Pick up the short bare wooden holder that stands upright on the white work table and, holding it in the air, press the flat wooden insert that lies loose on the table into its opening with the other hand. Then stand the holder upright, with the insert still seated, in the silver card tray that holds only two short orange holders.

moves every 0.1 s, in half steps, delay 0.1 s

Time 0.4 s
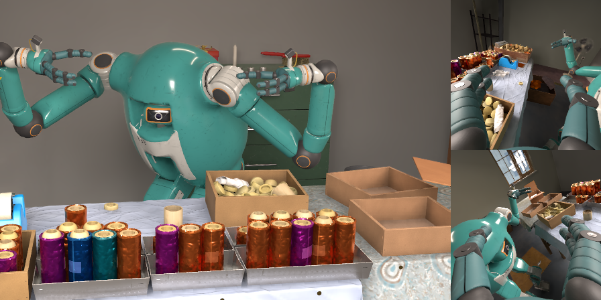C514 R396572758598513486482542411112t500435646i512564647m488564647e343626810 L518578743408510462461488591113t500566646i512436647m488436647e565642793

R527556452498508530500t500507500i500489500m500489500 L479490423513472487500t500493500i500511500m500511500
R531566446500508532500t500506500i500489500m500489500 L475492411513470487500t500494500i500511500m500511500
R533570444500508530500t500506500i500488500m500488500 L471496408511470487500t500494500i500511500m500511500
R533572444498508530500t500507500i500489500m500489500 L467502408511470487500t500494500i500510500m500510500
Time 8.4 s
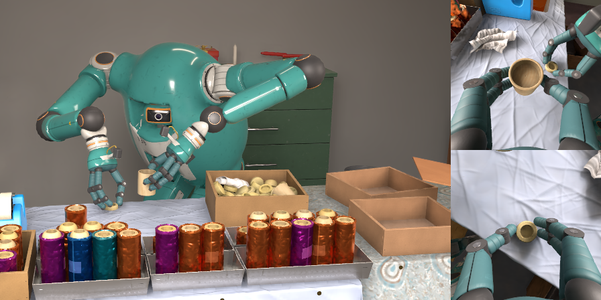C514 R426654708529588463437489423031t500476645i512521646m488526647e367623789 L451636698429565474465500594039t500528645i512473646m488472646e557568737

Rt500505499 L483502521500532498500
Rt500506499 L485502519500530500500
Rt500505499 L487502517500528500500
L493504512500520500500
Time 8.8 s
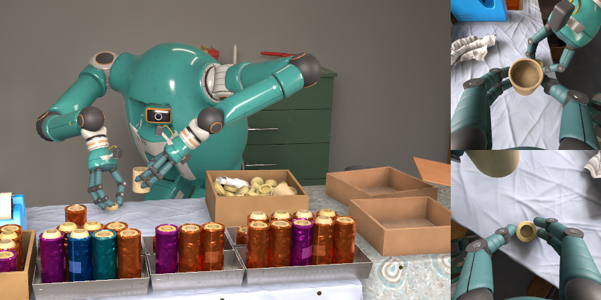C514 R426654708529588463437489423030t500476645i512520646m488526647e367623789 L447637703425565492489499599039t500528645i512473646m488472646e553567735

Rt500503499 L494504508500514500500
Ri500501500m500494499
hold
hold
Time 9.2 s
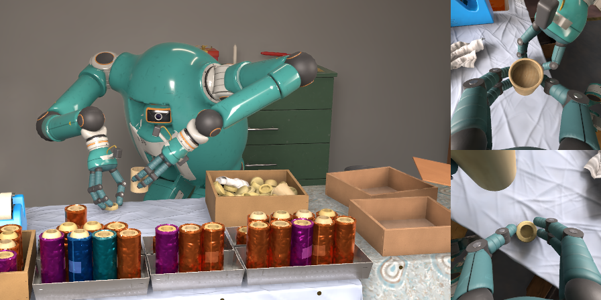C514 R426654708529588463437489423030t500476645i512520646m488526647e367623789 L446637705424565500500499600039t500528645i512473646m488472646e551566733

R500490500500502500500 L498498500
R500478502 L496498500
R502462502 L494500500
R504448504 L494500500
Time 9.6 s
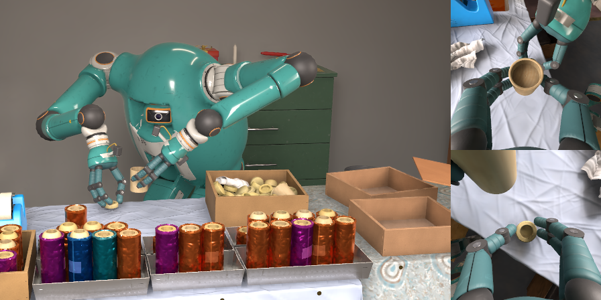C514 R426652708529588463437489423031t500476645i512521646m488526647e367622788 L445637705424565500500499600039t500528645i512473646m488472646e550566733

R506438508500502500500 L492500500500500498500
R509432510 L490500501
R511430513500502500500 L490498501
R515432515500502500500 L492498498
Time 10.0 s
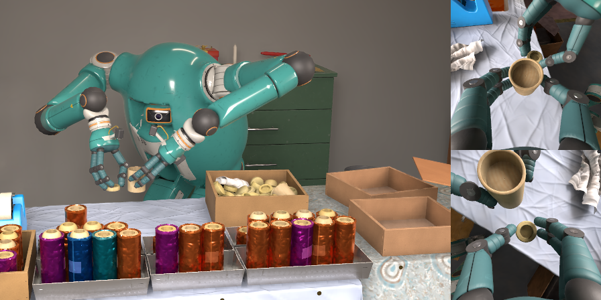C514 R427639710528588463436488424031t500476645i512521646m488526647e367616786 L444637705425566500500499600039t500528645i512473646m488472646e549565732

R517438515e503464486 L494500498
R519444513500502500500e505464486 L496500500500500498500
R517454511 L496500500
R516464507
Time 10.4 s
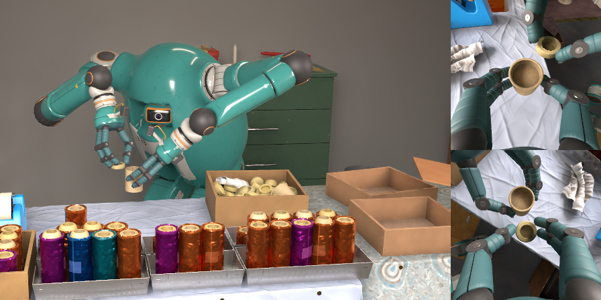C514 R431625713528588462435488425031t500476645i512521646m488526647e368609783 L442637705425566500500499600039t500528645i512473646m488472646e547565731

R514480501 L500500500
R512490495500502500500
hold
hold
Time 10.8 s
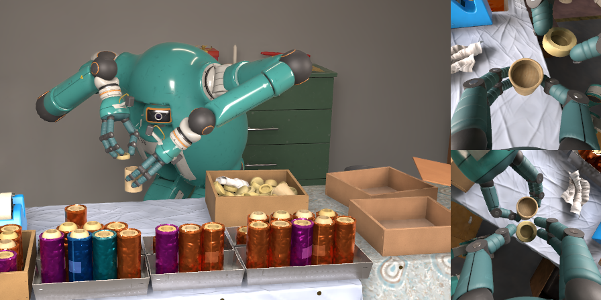C514 R434620714527588462434488426031t500476645i512521646m488526647e370605780 L442637705425567500500499600039t500528645i512473646m488472646e547565731

hold
hold
hold
R508500492
R517502481
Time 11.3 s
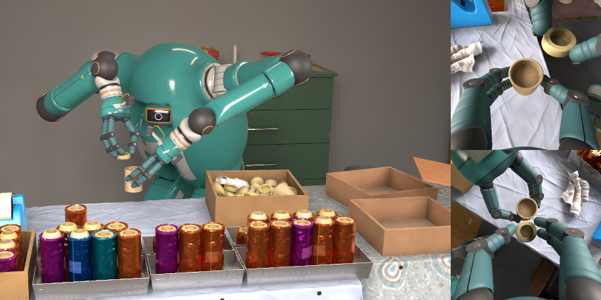C514 R434620713527588462434488426031t500476645i512521646m488526647e370606780 L442637705425567500500499600039t500528645i512473646m488472646e547565731

R524504473
R526506468
R524508471
R521510475
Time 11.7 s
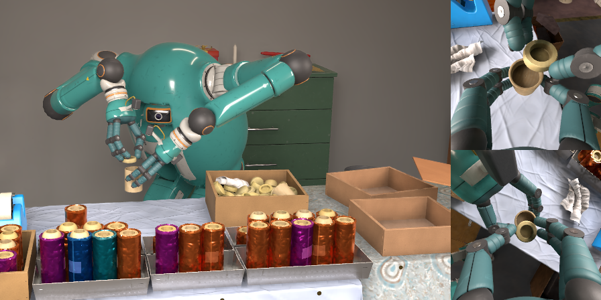C514 R439621707527588462434488426031t500476645i512521646m488526647e376604778 L442637705425567500500499600039t500528645i512473646m488472646e547565731

R513510485
R506510492500500500500
R502510498
R500510500
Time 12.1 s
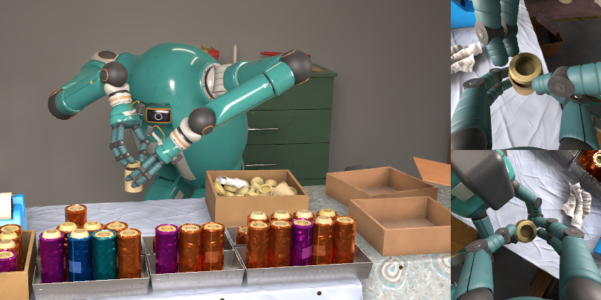C514 R442623704527588462434488426031t500476645i512521646m488526647e380603777 L442637705425567500500499600039t500528645i512473646m488472646e547565731

R500510500
R500508500
hold
hold
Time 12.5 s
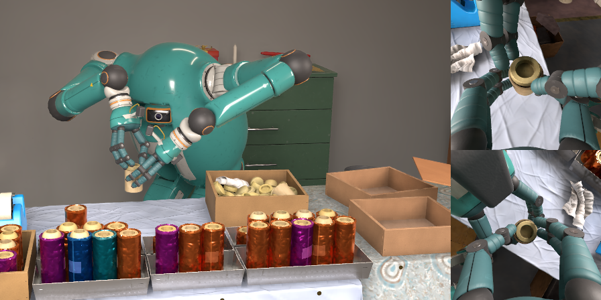C514 R442625704527588462434488426031t500476645i512521646m488526647e380604777 L442637705425567500500499600039t500528645i512473646m488472646e547565731

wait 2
R502500502t500502500m500496499
Rt500501500m500498500
Rt500499500i500501500m500501500
R500498500t500498500i500503500m500502500
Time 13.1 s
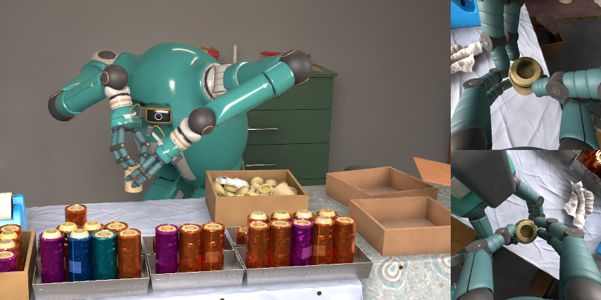C514 R442625705527588462434488426032t500475646i512521646m488526647e380604777 L442637705425567500500499600039t500528645i512473646m488472646e547565731

Rt500497500i500504500m500504500
R500492500t500496500i500504500m500504500
R498486500502500498500i500505500
R492480494506502492500t500489499i500512500m500509499
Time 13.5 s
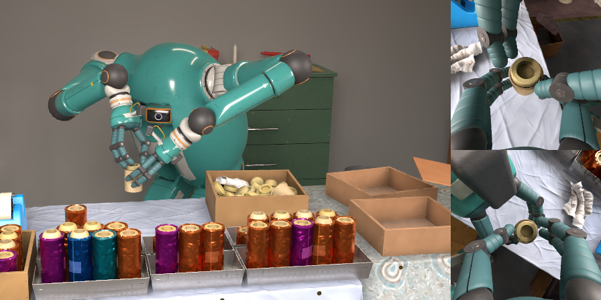C514 R442623705527588462434489426039t500472646i512525646m488530647e380604777 L442637705425567500500499600039t500528645i512473646m488472646e547565731

R483480489509506485500t500482500i500520500m500517499
R479490485515508479500t500477500i500525500m500522499
R479500485518510473500i500519500m500517500
R479508485518510471500
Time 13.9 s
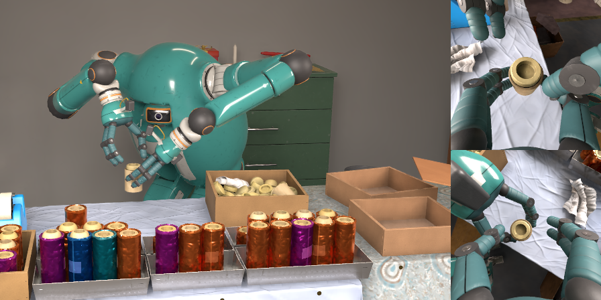C514 R439620702537587469430504428077t500452646i512546647m488547647e379602777 L442637705425567500500499600039t500528645i512473646m488472646e547565731

R477512485518510471500m500503500
R479514487520510471500
R481514489520510471500
R488514493518510471500
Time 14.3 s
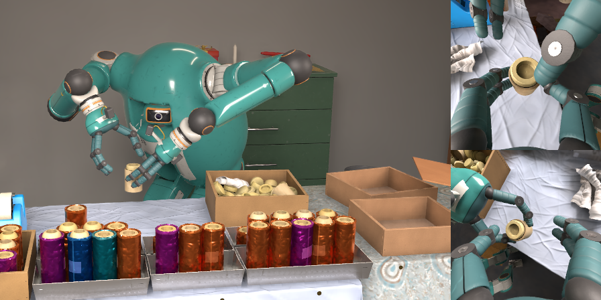C514 R435623700555581478429531436089t500447646i512553646m488553647e379605777 L442637705425567500500499600039t500528645i512473646m488472646e547565731

R494516498518510471500
R496518502520510471500
R498518502520512471500
R498520502518512471500
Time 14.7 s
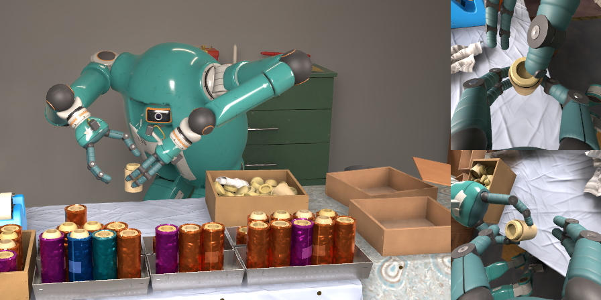C514 R434626700572568486436558450089t500446646i512553646m488553647e380610778 L442637705425567500500499600039t500528645i512473646m488472646e547565731

R500520504518510471500
R500520504520510471500
R502520506520510471500
R504520508518510471500
